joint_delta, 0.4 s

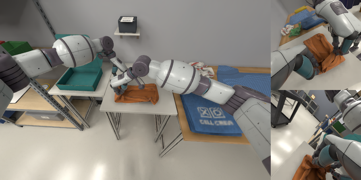R joints 90 32 -72 109 76 -56 -25, 641 104 93, 17 10 -98, -2 100 10, 0, tips 21 47 154, 30 65 156, 5 60 155. L joints 108 35 -89 78 107 -75 -50, 768 126 83, -14 24 -96, 5 97 24, 1, tips 22 -48 152, 30 -69 153, 6 -70 153. Torso joints 433. Base. Head 0 48. Camera 216 0 585, 67 0 -74, 0 -100 0

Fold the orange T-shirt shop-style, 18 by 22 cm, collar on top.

R453563541510597562389500t503533486i498477491m501492495 L522457474499468494555499t500493498i500505498m500502499
